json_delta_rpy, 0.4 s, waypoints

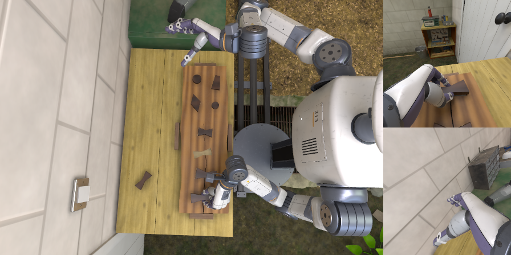R 537 -251 1280, 82 36 -45, 40 -92 0, 96, tips 15 -12 123, 21 106 124, 4 106 125, -13 107 122, -28 104 102. L 430 220 928, 53 7 -84, 14 -99 1, 5, tips 15 -30 124, 16 -57 126, 6 -45 63, -10 -43 56, -22 -42 51. Base. Camera 490 116 1974, 0 -17 -98, -100 -2 1

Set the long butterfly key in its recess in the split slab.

{"right": {"position": {"x": 0.1, "y": 0.6, "z": -0.1}}, "left": {"position": {"x": -0.4, "y": 0.1, "z": -4.2}, "rotation": {"roll": 0.1, "pitch": 0.0, "yaw": 0.0}, "grip": 0.00, "thumb": {"thumb_x": 5.3, "thumb_y": -37.3, "thumb_z": -17.5}, "index": {"index_x": 7.8, "index_y": 36.6, "index_z": -22.1}, "middle": {"middle_x": 0.0, "middle_y": 0.6, "middle_z": 0.1}, "ring": {"ring_x": -0.3, "ring_y": 0.6, "ring_z": 0.2}, "little": {"little_x": 0.4, "little_y": 0.0, "little_z": -0.1}}, "base": {"forward": 0.0, "left": -0.2, "turn_left": 0.0}}
